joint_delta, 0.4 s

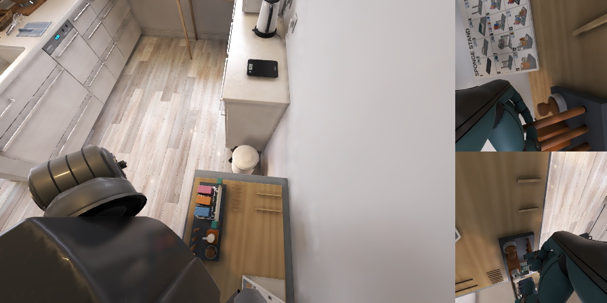R joints -49 64 -91 125 -108 -64 -42, -90 -136 258, 94 29 -18, -31 50 -81, 9, tips 18 30 107, 18 64 108, 7 44 74, -10 40 66. L joints -19 28 -105 102 -89 -83 25, -11 14 129, 79 29 -53, -31 95 6, 1, tips 18 -34 106, 19 -55 108, 7 -45 63, -10 -43 57. Torso joints 706. Base. Camera 197 45 886, 25 30 -92, 77 -64 0

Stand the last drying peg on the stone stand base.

R500500500500500500500501t500499500i500500500m500500500r500500500 L507495506488502507509499t500496498i501505497m500500500r500500500 B500500500
